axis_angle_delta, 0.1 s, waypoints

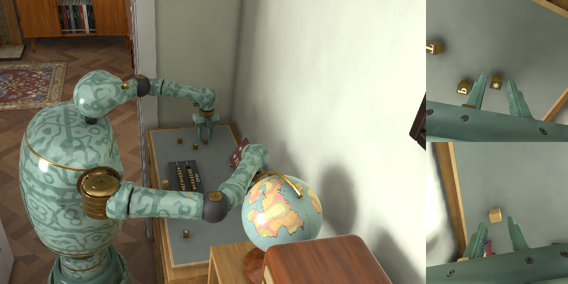R 599 -153 914, 0 0 -100, -100 -9 0, 35. L 591 317 886, 0 -1 -100, 100 1 0, 35. Base. Camera 58 -1117 1941, 30 76 -58, 94 -33 5

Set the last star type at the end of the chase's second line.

right position: 0.0 0.0 0.0
left position: 0.0 -0.1 -0.6; rotation: 0.08 -0.19 0.98 0.5; gripper: 0.8
base: 0.0 -0.1 0.0
